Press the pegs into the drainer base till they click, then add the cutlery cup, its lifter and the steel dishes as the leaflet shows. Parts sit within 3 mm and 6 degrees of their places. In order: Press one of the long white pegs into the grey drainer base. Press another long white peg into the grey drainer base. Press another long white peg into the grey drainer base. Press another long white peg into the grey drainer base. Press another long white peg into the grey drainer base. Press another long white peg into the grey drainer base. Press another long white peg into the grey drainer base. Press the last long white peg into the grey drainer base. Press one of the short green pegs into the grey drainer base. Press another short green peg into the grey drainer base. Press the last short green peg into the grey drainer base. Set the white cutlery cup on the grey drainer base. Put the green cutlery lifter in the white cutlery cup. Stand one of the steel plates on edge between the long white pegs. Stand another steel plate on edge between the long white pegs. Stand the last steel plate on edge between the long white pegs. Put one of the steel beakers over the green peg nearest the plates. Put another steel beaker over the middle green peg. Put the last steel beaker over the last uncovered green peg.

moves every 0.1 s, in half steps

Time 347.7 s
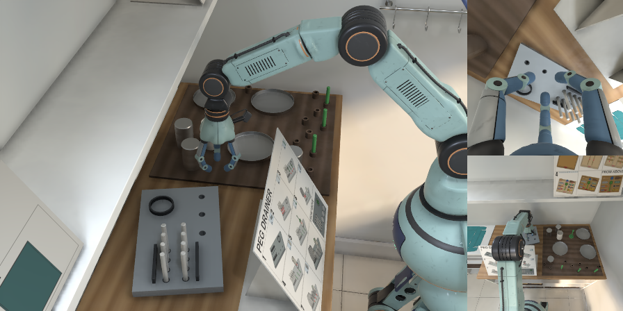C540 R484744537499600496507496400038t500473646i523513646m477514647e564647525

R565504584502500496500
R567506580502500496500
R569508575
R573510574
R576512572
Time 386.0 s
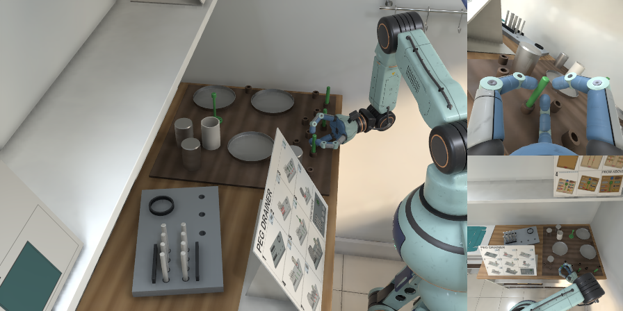C540 R551770594410500457457501590028t500478632i519511633m481511632e606686600

hold
hold
Rt500501500
hold
hold
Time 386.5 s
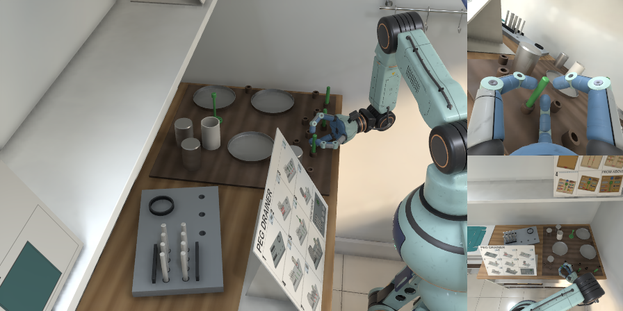C540 R551770594410500457457501590028t500479633i519511632m481511632e606686600

hold
hold
hold
R514496506
R526492511
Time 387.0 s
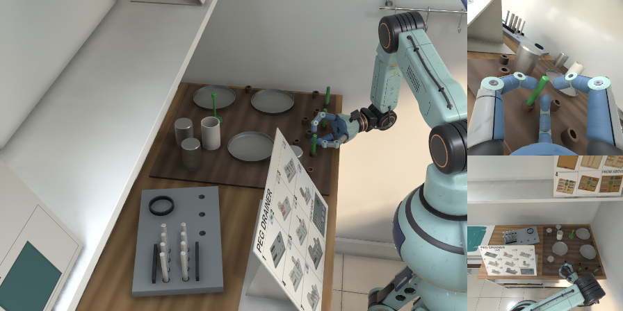C540 R553770595410500457457501590028t500479633i519511632m481511632e607686600

R529484514
R525474513
R514456506
R504440502
R500434500
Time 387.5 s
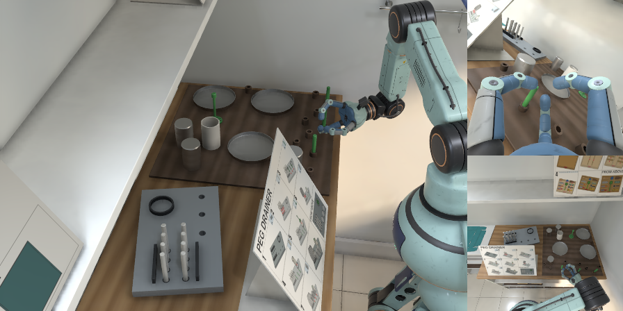C540 R558758597410501457457501590028t500479633i519511632m481511632e611677598

R500440500
R500454500
R500470500
R500484500
R500496500
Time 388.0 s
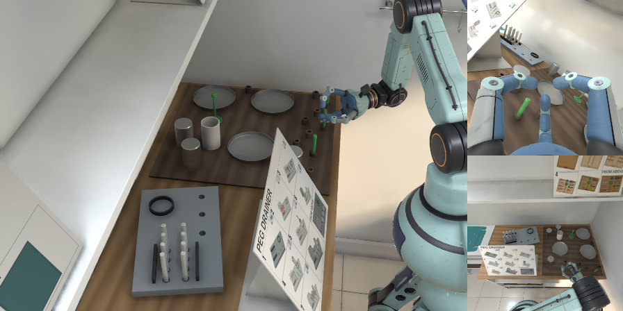C540 R558749597410501457457501590028t500479633i519511632m481511632e612668593

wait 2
Rm500500501
Rt500493506i506503506m494503506
Rt500479513i522512515m478513515
Rt500454516i537521516m463521516
Rt500450509i544526508m456526508
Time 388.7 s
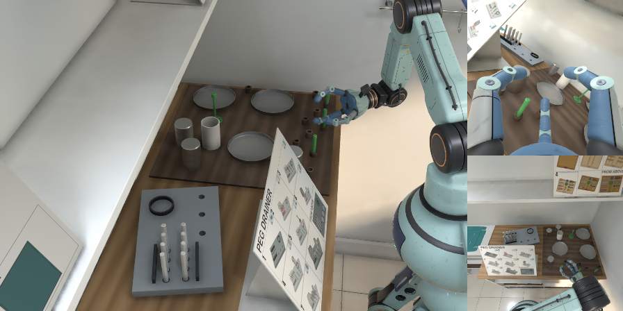C540 R558749597410500457457501590088t500448649i545526649m455526649e612668593

Rt500464502i531518501m469518501
Rt500480497i519511497m481511497
hold
hold
R500500500506494500500t500504499i496498499m504498499
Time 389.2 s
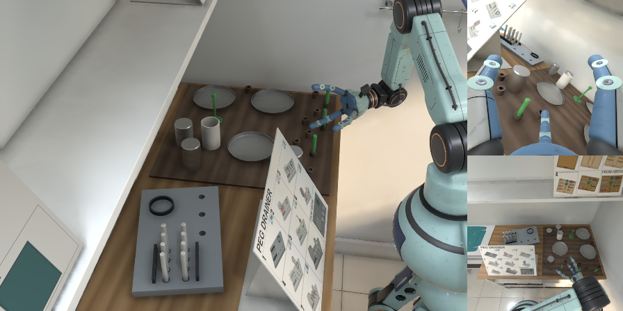C540 R558749597410501457457501590142t500419647i570541647m430541647e612668593

R497502500513486502500t500514500i490494500m510494500
R496502501518482505500i490494500
R496502498520480507500t500510500i490495500m509495500
R496502498521478505500t500505499i491495499m509495499
R496502498524476505500t500504500i491495500m509495500
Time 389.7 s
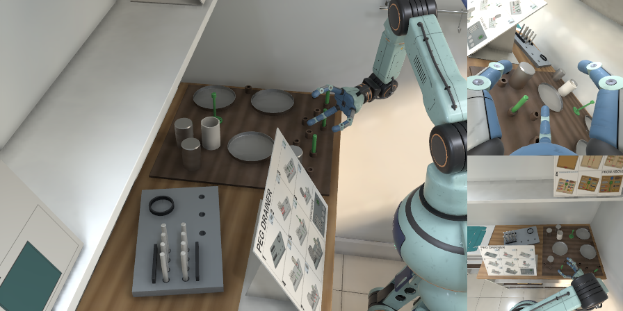C540 R557750596419506441441483579113t500435647i555532647m444532647e609669593

R496502498525474507500t500504500i490494500m509495500
R494502500525472507500t500506500i489494500m510494500
R494502500525474507500t500508500i490494500m510494500
R494502497525474507500t500508500i490494500m510494500
R496502498527474508500t500508500i490494500m510494500
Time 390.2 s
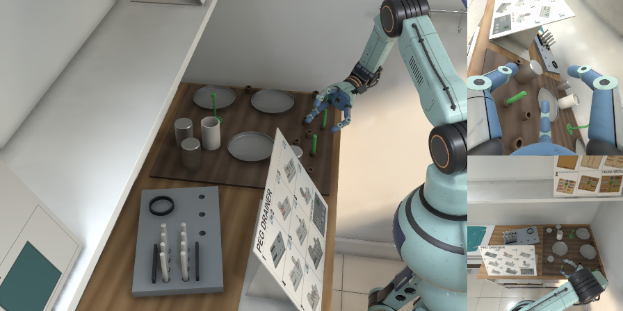C540 R556751595436517425426462555085t500444647i541524647m458524647e604670592

R494502500525474507500t500508500i490494500m510494500
R496502498527474506500t500508500i490494500m510494500
R494502497527474506500t500510500i489494500m511494500
R494500497525474507500t500512500i490494500m511494500
R496500498525474507500t500512500i495497500m505497500
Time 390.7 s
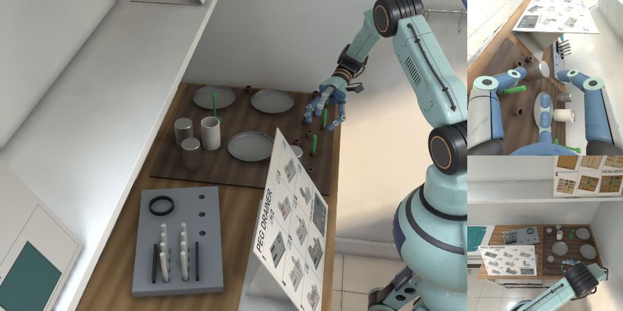C540 R555752595454533418419446524053t500459647i526515647m473516647e599668589

R496502498525474507500t500512500i496498500m505497500
R496502498525474507500t500509500i499499500m501499500
R494500497527474506500t500507498i488493496m512493496
R494502497527474506500t500505500i499499500m502499500
R494502497525472507500t500508497i490494496m510494496
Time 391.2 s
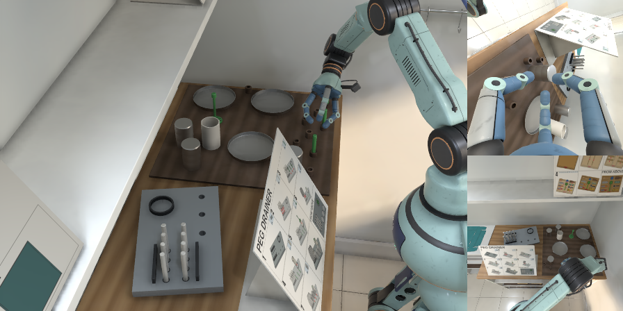C540 R555753594472551419421439489033t500472646i520511645m480511646e594663584

R496502498525472507500t500516495i484491492m516491492
R497502497527474506500t500500501i504502501m496502501
R497502497527474506500
R497502497525474507500
R496502498525474507500i506504502
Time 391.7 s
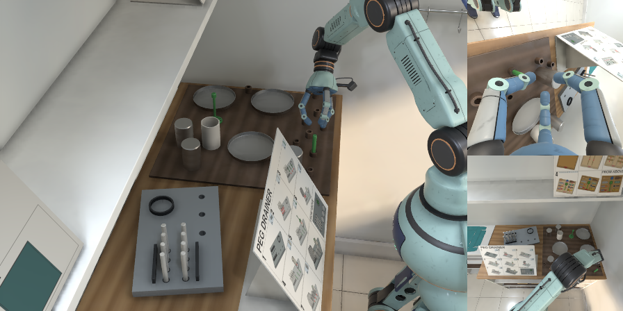C540 R554754593487569428432441456036t500473647i522512646m478513646e590657578

R496502498527474506500t500499500
R497502497527474506500
R499502496527474506500
R497502497528474507500
R497502497525474507500
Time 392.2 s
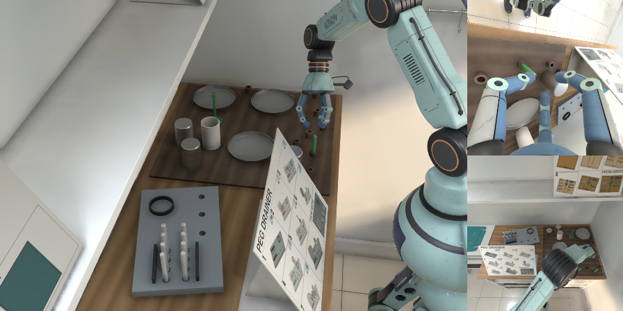C540 R554755593498584446450452428038t500473647i523513646m477513646e589650569

R497502497525472507500
R497502497527472506500
R499504496527474506500
R499504496525474507500
R500502497525474507500
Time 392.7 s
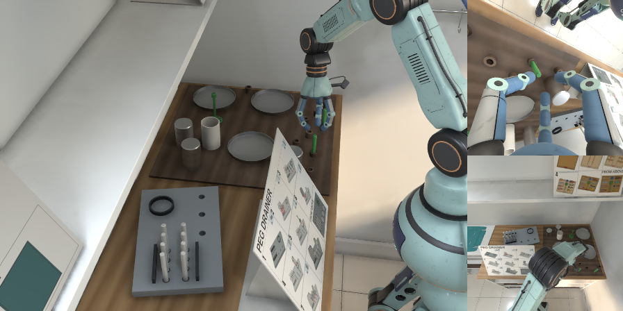C540 R554757593503595468474470408038t500473647i523513646m477513646e589642559

R500502497528474507500
R499504496528474507500
R499504496525474507500
R499504499524476505500
R499502499521480505500
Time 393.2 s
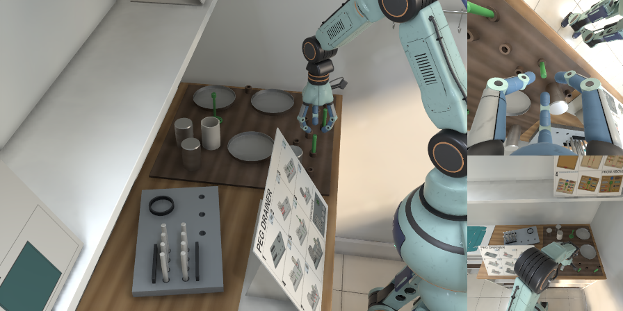C540 R554758593502600492498492400038t500473647i523513646m477513646e591636549

R500504497517484504500
R500508497511488503500
R500512500507492502500
hold
hold
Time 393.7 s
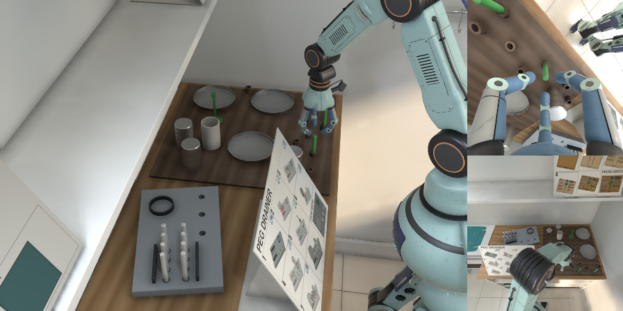C540 R554760593500600500507500400038t500473647i523513646m477513646e591635547

hold
R501512499t500512500i490494500m510494500
R501522499
R500526500t500512500i490494500m511494500
R500526500t500503498i496498498m504498498
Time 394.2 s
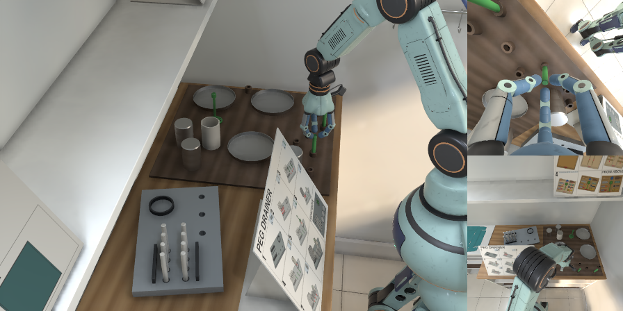C540 R554765593500600500507500400015t500485647i514508647m486508647e590636548

R500522500501500501500t500512494i485491491m515491491
R500518500t500503499i496498498m504498498
Rt500513494i485491491m516491491
R500506500t500521488i475485482m526485481
Rt500527482i469482474m532482473
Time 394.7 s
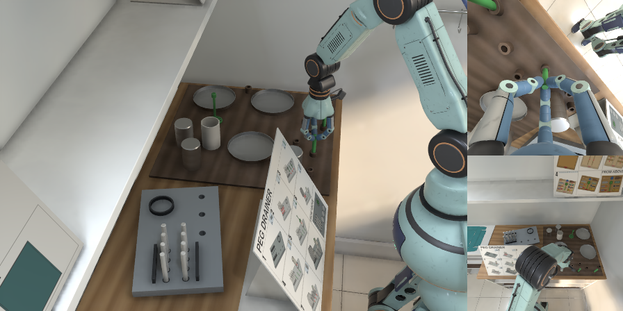C540 R554767593500600500507500400006t500489645i509505644m491505644e588638550

Ri470483475
Rm530482474
hold
Rt500525483
hold
R500500500
R500486500
